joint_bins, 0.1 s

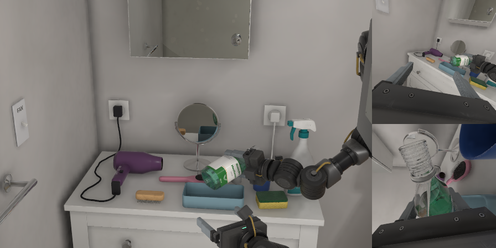R joints -16 35 -29 100 62 -15 -77, 437 -506 128, 85 -52 -10, -23 -19 -96, 68. L joints 27 19 -86 96 26 -5 30, 453 -96 166, 57 -82 -4, -82 -57 0, 100. Torso joints 920. Camera 412 950 800, 11 -93 -35, -99 -12 0

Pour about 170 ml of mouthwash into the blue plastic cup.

128 127 128 125 127 131 135 151 128 128 128 128 128 128 128 232 128
